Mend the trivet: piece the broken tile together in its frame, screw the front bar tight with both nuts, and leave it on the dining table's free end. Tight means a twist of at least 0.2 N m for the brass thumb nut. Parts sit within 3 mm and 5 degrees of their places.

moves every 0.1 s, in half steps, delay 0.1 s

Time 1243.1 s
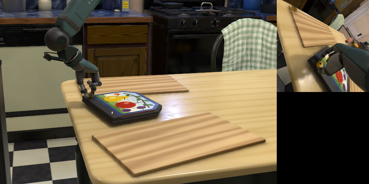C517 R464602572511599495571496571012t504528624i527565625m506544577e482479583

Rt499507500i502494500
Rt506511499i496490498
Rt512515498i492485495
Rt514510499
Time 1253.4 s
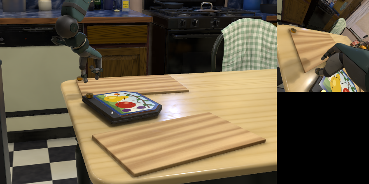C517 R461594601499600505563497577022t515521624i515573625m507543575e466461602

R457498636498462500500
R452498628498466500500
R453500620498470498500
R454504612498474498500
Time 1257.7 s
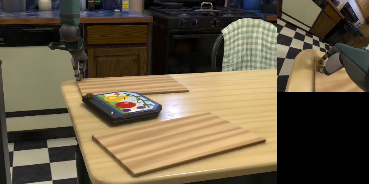C517 R444606646500600500527500596010t515529624i516563626m506543565e439464615

R505448487500502500500m500501498
R512452466500506500500
R522466441500510500500
R533484414500516500500
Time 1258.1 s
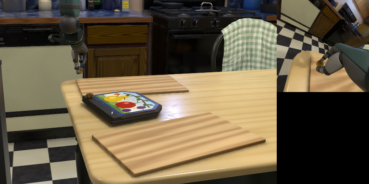C517 R446597640500600500530500595010t515529624i516563625m506544563e442455614

R540496395500520500500
R545502382500524500500
R546502376500528500500
R546500376498532500500
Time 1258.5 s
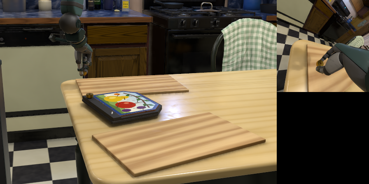C517 R454595618500600501545499589010t515529624i516563625m506544563e456458608

R548500376498534500500
R548500376500538500500
R548500374500542500500
R548500374500546500500
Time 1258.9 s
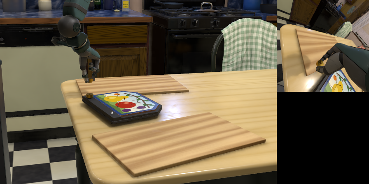C517 R463595592499600500567500574010t515529624i516563625m506544563e475464594

R548502374498550500500
R550502374498552498500
R550500372498556498500
R548500372500558498500i501492497m500501500
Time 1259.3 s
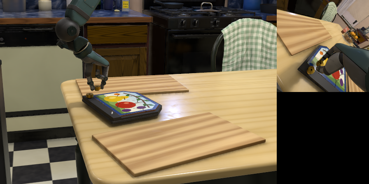C517 R473595566500600500589500545010t515529624i516563625m506544563e494468567

R546502374498556500500
R543502382498552500500
R541502397498544500500
R529504422498532498500
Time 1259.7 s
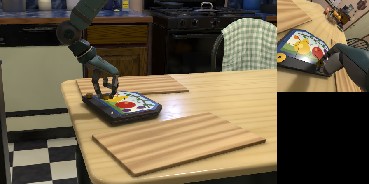C517 R482596542500600501600500507010t515529624i516564625m506545562e501467536

R520504447498520498500
R511502473498510500500
R505500489
R502500496
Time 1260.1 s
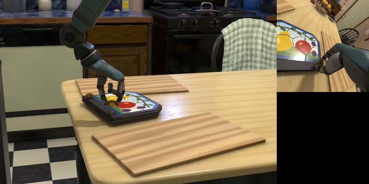C517 R486596533500600500600500494010t515529624i516564625m506545563e501467528

hold
hold
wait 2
R500502500
R500508500
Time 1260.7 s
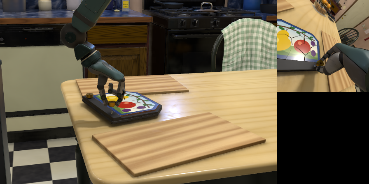C517 R486596532500600500600500494010t515529624i516564625m506545563e501467528

R502516500
R502520500
R500516500
R500510500
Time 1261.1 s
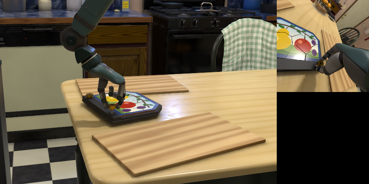C517 R486600532500600500600500494010t515529624i516564625m506545563e501470528

R502504500
R502502500
R500502498500502498500
R498502496
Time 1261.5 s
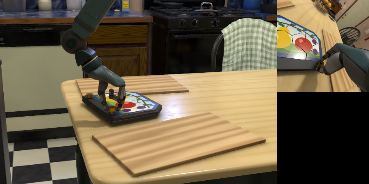C517 R486601532500600500600500494010t515529624i516564625m506545563e500471527

R496502500500500500500
R496502504t501510497i500492499
R500502504500498500500
R504500504
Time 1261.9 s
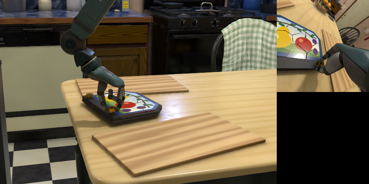C517 R486601532500600500600500494010t516530624i515565626m506545562e500472528

R506500499t501508498i502490497
R506500497500502500500
R502500496
R500500496i501493498
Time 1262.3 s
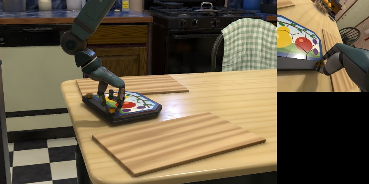C517 R486601532500600500600500494011t516529624i516563625m506545562e500472527

R498500498
R498500502
hold
R502500500
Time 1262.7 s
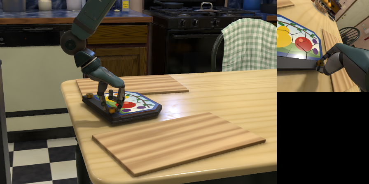C517 R486601532500600500600500494010t516529624i516564625m506545562e500472528

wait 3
Rt500505499i500496499
Rt500501500i500501500
Rt500498500i500502500
R500502500t500496500i500504500
Ri500504500
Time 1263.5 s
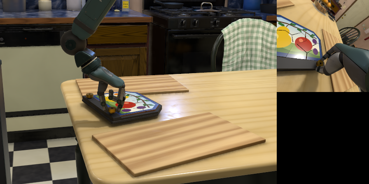C517 R486602532500600500600500494014t516526624i515566625m506545563e500472528

hold
Rm500499505
Rm500498507
Rm500498507
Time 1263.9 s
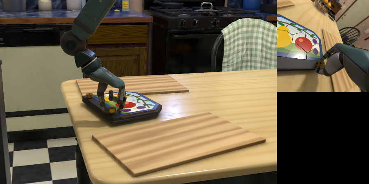C517 R486602532500600500600500494017t515525624i515569625m506544567e500472528

R498502502m500498504
R502502502m500499503
R512500501m500500502
R519500510500496500500m500501502
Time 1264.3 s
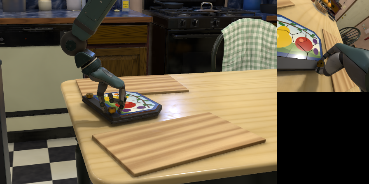C517 R487602532500600500600500494017t515524625i516569626m506542572e500472528

R523500526500488500500
R503500530500488500500m500501502
R464500520500492500500t501506499
R451500497500500500500t501505499
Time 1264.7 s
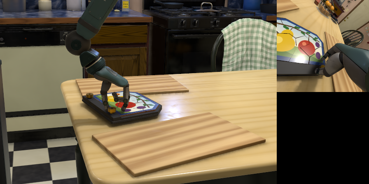C517 R486602537500600500600500501018t515523624i516569626m506543574e501472533

R479500474500510500500t500501500
R500500462500518500500
R489500457500520500500
R500500462500516500500i499496499
